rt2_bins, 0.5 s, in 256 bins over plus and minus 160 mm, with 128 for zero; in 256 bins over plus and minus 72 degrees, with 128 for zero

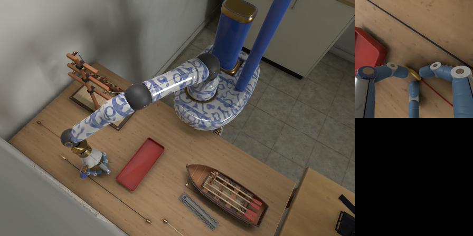R 603 -171 6, 0 45 -89, 0 -89 -45, 22, tips 0 -19 133, 17 9 133, -17 9 133. Base. Camera 725 235 1152, -42 -22 -88, -55 83 6

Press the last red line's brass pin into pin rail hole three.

0 128 128 124 127 128 127 229 128 132 128 124 126 128 131 126 128 128 128 128
